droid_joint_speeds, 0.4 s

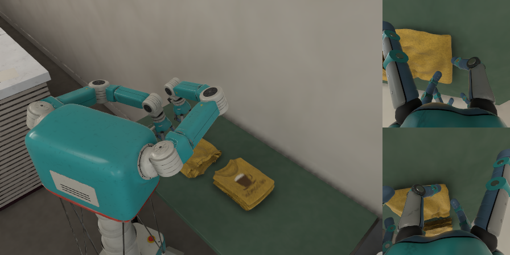R joints 97 34 -94 85 -89 83 -40, 507 -132 891, 9 -25 -96, 33 -91 26, 31, tips 0 -22 123, 96 0 109, 0 22 123, -97 0 108. L joints 80 12 -68 97 70 -83 28, 364 -104 890, 9 -26 -96, -34 90 -27, 31, tips 0 22 123, 97 0 108, 0 -22 123, -96 0 109. Torso joints 403. Base. Camera -571 -660 1929, 67 32 -67, 42 -91 -1

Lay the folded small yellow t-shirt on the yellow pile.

[0.01, -0.19, -0.11, -0.16, 0.01, 0.19, 0.38, 0.75, 0.000, 0.000, 0.000, 0.000, 0.000, 0.000, 0.000, 0.000, 0.000, 0.000, 0.000, 0.000, -0.18, 0.18, 0.00, 0.19, -0.05, 0.27, -0.43, 0.75, 0.000, 0.000, 0.000, 0.000, 0.000, 0.000, 0.000, 0.000, 0.000, 0.000, 0.000, 0.000, 0.000, 0.000, 0.000, 0.000]
